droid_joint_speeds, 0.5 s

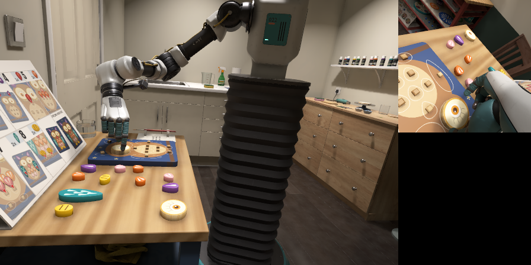R joints 3 48 90 73 -64 -44, 430 -436 50, 0 0 -100, 79 62 0, 41, tips 15 8 124, 15 85 126, 6 44 72, -10 40 64, -22 40 57. Torso joints 454. Base. Camera 1057 -88 305, -95 -16 -28, -20 98 9

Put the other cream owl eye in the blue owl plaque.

[0.32, -0.80, 0.12, -1.38, -0.17, 1.09, 0.57, 0.000, 0.000, 0.000, 0.000, 0.000, 0.000, 0.000, 0.000, 0.000, 0.000, 0.000, 0.000, 0.002, -0.003, 0.004, 0.000, 0.000, 0.000, 0.000]
